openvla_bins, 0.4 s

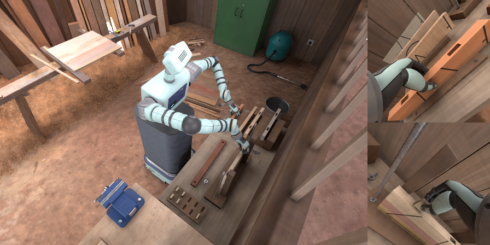R 360 170 1240, 3 69 73, 80 42 -43, 6, tips 13 31 104, 19 50 105, 4 50 106. L 409 -53 1655, 9 69 72, -80 -38 47, 17, tips 13 -30 105, 17 -60 104, 4 -60 105. Base. Camera 1286, 0 -64 -77

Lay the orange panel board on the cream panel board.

128 135 137 128 128 128 0 128 128 128 128 128 128 128 128 128 128 128 128 128 128 128 8 128 128 128 128 128 128 128 128 128 128 128 128
